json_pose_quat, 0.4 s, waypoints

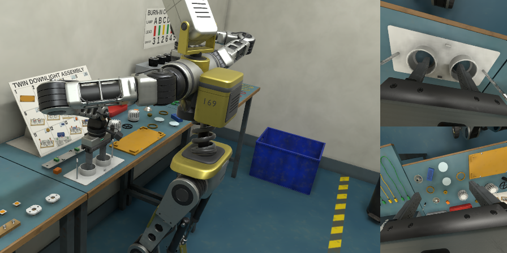R 276 -399 269, 0 0 -100, 0 100 0, 110. L 312 174 24, 1 0 -100, 2 100 0, 62. Base. Camera -421 1150 713, 33 -86 -38, -90 -41 13
{"right": {"position": [0.276, -0.399, 0.269], "rotation": [0.000, 0.000, 1.000, 0.000], "gripper": 0.110}, "left": {"position": [0.312, 0.174, 0.024], "rotation": [0.004, 0.012, 1.000, -0.001], "gripper": 0.062}, "base": [0.000, 0.000, 0.000]}

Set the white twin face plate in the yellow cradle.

{"left": {"position": [0.312, 0.173, 0.031], "gripper": 0.000}}
